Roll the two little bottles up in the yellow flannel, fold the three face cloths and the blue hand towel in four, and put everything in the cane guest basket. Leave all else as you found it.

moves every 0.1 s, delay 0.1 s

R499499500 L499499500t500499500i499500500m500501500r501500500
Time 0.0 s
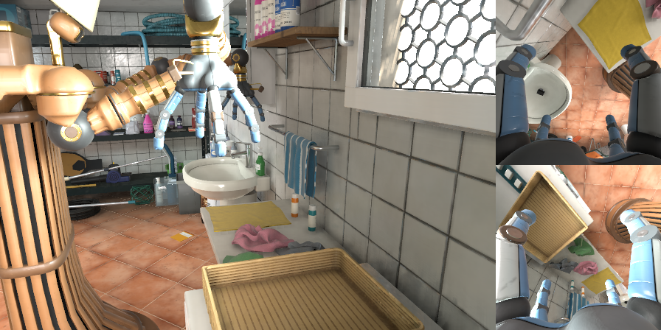C514 R478535443500600500469500595196t500390679i609500679m500609679r391500679e465494542 L491553672500600500531500405195t500610679i610500679m500390679r390500679e392492705

R500502501500500499500t500506500i494500500m500494500r506500500 L497500498t500494500i494500500m500506500r506500500
R502506503501500497500t500512500i489500500m500489500r511500500 L495502495498500499500t500488500i488500500m500512500r512500500e502511505
R504510506502500495500t500511500i489500500m500489500r511500500 L492504492497500499500t500489500i488500500m500512500r512500500e500520510
R505513509502500493500t500508500i489500500m500489500r511500500 L489507491496500499500t500492500i489500500m500511500r511500500e498520511
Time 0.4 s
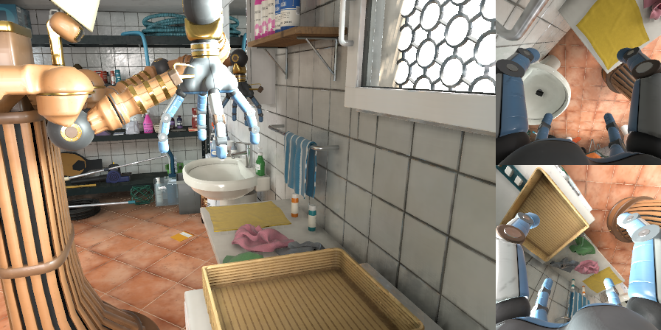C514 R479538445504600501469500595178t500401679i599500679m500599679r401500679e465494543 L490554670501600498531498405177t500598679i598500679m500402679r402500679e391496707

R508517512503500491500t500505500i489500500m500489500r511500500 L487508489495500498500t500495500i489500500m500511500r511500500e495516511
R509520513503500489500t500505500i489500500m500489500r511500500 L486509486494500498500t500495500i489500500m500511500r511500500e492513511
R509521513503500489500t500506500i489500500m500489500r511500500 L485510485494500498500t500494500i489500500m500511500r511500500
R509521512503500489500t500507500i489500500m500489500r511500500 L485510485493500498500t500492500i489500500m500511500r511500500
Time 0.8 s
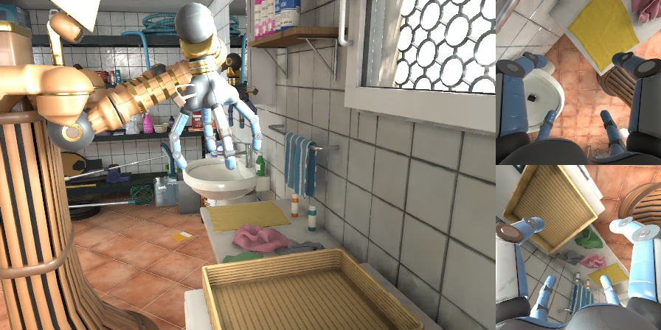C514 R484546451518598506469500595158t500409679i586500679m500586679r414500679e463494548 L484559664504599490531489405156t500591679i585500679m500415679r415500679e386501713

R510522513504500489500t500508500i489500500m500489500r511500500 L486509485493500498500t500492500i489500500m500511500r511500500
R510521513504500489500t500508500i489500500m500489500r511500500 L486510485494500498500t500491500i488500500m500512500r511500500
R510521512503500490500t500509500i489500500m500489500r511500500 L486510486494500498500t500491500i488500500m500512500r512500500
R510521512503500489500t500509500i489500500m500489500r511500500 L486509485493500499500t500491500i488500500m500512500r512500500
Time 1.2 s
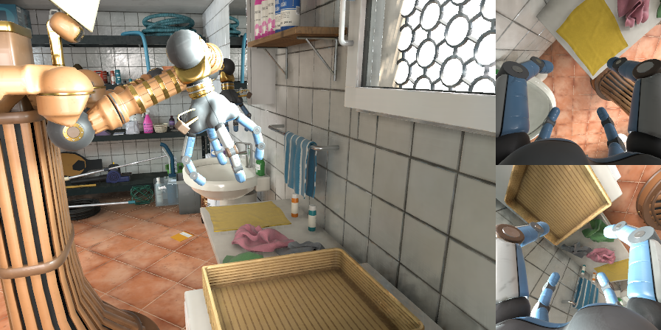C514 R490556457534593511469500595134t500419679i572500679m500572679r428500679e462495552 L478564658507598481530480407131t500580679i571500679m500429679r429500679e380506718

R509522513503500489500t500509500i488500500m500488500r512500500 L485510485493500499500t500491500i488500500m500512500r512500500
R509522513503500489500t500509500i488500500m500488500r512500500 L485510485494500498500t500491500i488500500m500512500r512500500
R509520511503501490500t500510500i488500500m500488500r512500500 L487509487494500498500t500489500i488500500m500512500r512500500
R507517509503501492500t500512500i488500500m500488500r512500500 L489507488495500498500t500488500i490500500m500506500r511500500
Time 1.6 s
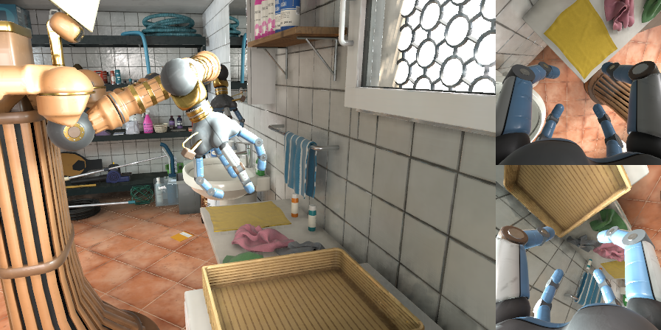C514 R495565462547587515469500595111t500429679i560500679m500560679r440500679e461495554 L473568652509596473530472409108t500570679i558500679m500442679r441500679e377511721

R505513507502500494500t500512500i494500500m500494500r506500500 L491506490496500499500t500488500i494500500m500506500r506500500
R504508505502500495500t500513500i495500500m500495500r505500500 L493504493497501500500t500487500i496500500m500504500r504500500
R501505502501500497500t500501499i497500499m500497499r503500499 L496501496498501500500t500496499i493500498m500508498r507500498
R500502500t500509497i484500495m500484495r516500495 L498500498t500486496i478500493m500523493r522500493
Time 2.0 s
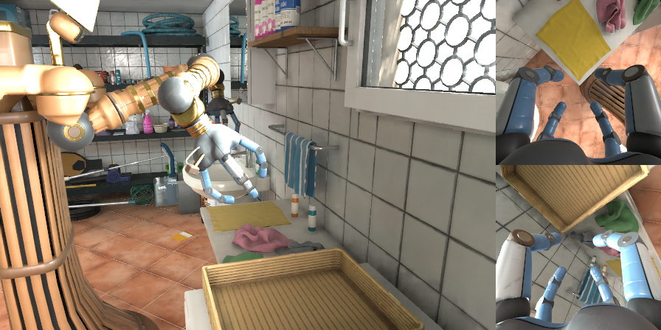C514 R497570465555582517469500595086t500445679i550500679m500550679r450500679e461496555 L470570648510594468529466410083t500553679i549500679m500450679r451500679e373515724

Rt500504500i499500500m500499500r501500500 Lt500498500i499500500m500501500r501500500
Ri503500501m500503501r497500501 Lt500490498i492500498m500509498r508500498
Rt500499501i505500502m500505502r495500502 Lt500503501i512500503m500488503r488500503
Rt500501501i503500501m500503501r497500501 Lt500502501i509500502r491500502
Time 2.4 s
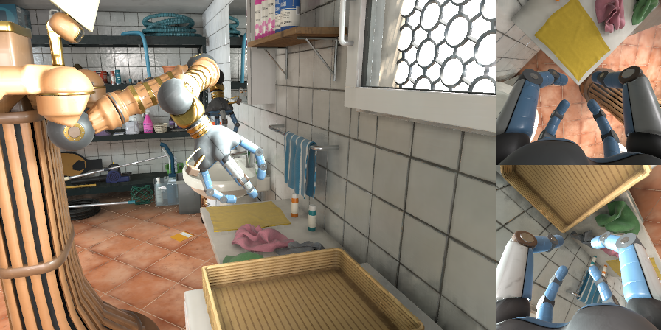C514 R498570465555582517469500595080t500449679i548500678m500548679r452500678e461496555 L470570648510594468529466410066t500546677i540500676m500460676r460500676e373516724

Rt500502500i502500500m500502500r498500500 Lm500491502
R498499498 L498498498
hold
hold
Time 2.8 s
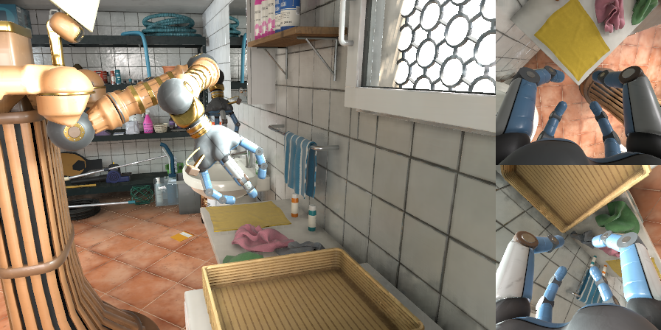C514 R497570465555582517469500595080t500450679i550500679m500550679r450500679e461496555 L470570648510594468529466410079t500550679i549500679m500451678r451500679e373515724

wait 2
L500500497499500499500
L501500494498501499500
L501501491497502498500e503501499
L503502487496502498500e503500499
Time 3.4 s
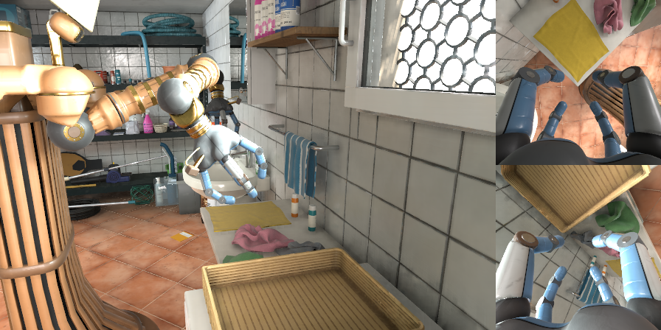C514 R497570465555582517469500595080t500450679i550500679m500550679r450500679e461496555 L470570647511593466528464411079t500550679i549500679m500451678r451500679e374517724

L503502483495503497500e506504498
L505502480494504496500e506507499
L506502478493504495500e506507499
L506502475492504495500e506507499
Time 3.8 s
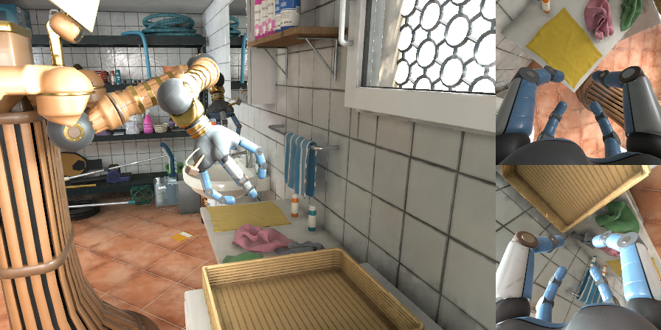C514 R497570465555582517469500595080t500450679i550500679m500550679r450500679e461496555 L473571639513590458521456413079t500549679i550500679m500451678r450500679e375517723

L506502472491504494500e507511499
L507501470490504493500e508510498
L508501468489505493500e509512498
L508500467488504492500e509514498
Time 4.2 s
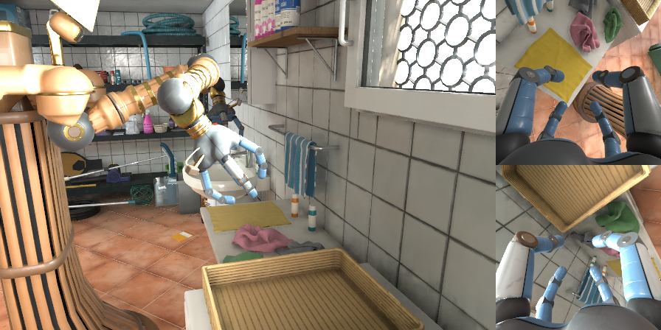C514 R497570465554582517469500595080t500450679i550500679m500550679r450500679e461496555 L476572626518582445511443419079t500549679i550500679m500451679r450500679e378521723

L508499466487504492500e507513499
L509497465487503491500e508512498
L510495465487502490500e508513498
L510495466486501490500e508515498
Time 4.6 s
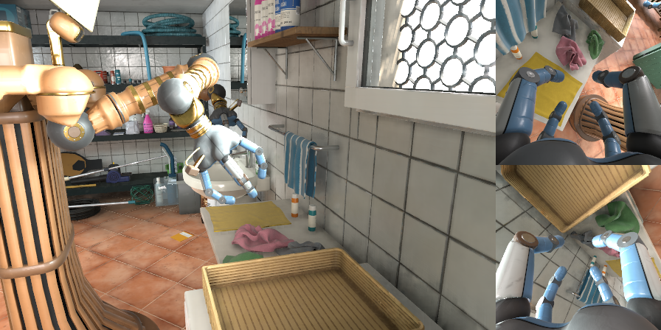C514 R497570465554582517469500595080t500450679i550500679m500550679r450500679e461496555 L481571610523567430498428430079t500549679i550500679m500451679r450500679e381524722

L510494466486500489500e508517498
L511494468486499489500e508518498
L512493471486498489500e509517497
L512493473487496489500e511518495
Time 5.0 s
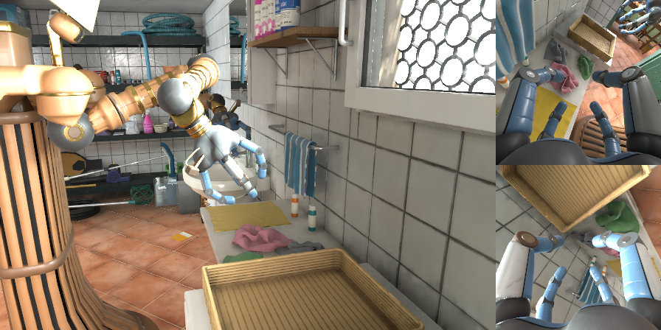C514 R497570465554582517469500595080t500450679i550500679m500550679r450500679e461496555 L487568596532548418486417446079t500549679i550500679m500451679r450500679e385530720

L513493476487495489500e509518496
L514494479488493490500e510519496
Re502503501 L515495483489491490500e510520495
L514495486490491490500e510518495
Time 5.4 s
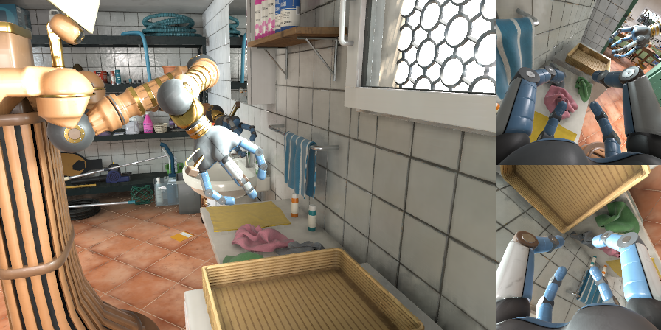C514 R498569465555582517469500595080t500450679i550500679m500550679r450500679e461496555 L494564585545527415477411460079t500549679i550500679m500451679r450500679e389535718

L514500490491489492500
L514500493492488492500
L512503495494487493500e509518494
L512505499495486495500e510515492
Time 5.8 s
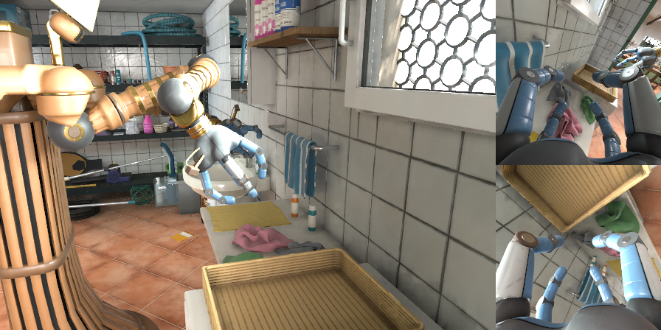C514 R497570465554582517469500595080t500450679i550500679m500550679r450500679e461497555 L500564582558511420472410467079t500549679i550500679m500451679r450500679e392541717

L511508502497485496500e509514493
L509511503498485496500e509516493
L507513506499485497500e508514494
L505514508501485499500e508512493
